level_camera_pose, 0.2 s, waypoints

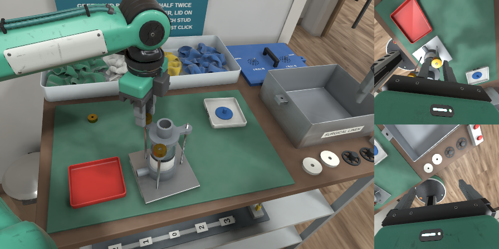R 471 331 436, 0 100 0, 99 0 -13, 110. L -42 413 417, 1 100 0, 37 0 93, 32. Base. Camera 591, 8 72 69, 99 -12 0
R618583359500600500599500487110 L489603354501600500537500593032 B500500500

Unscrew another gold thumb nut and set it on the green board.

L490603354501600500576500565032
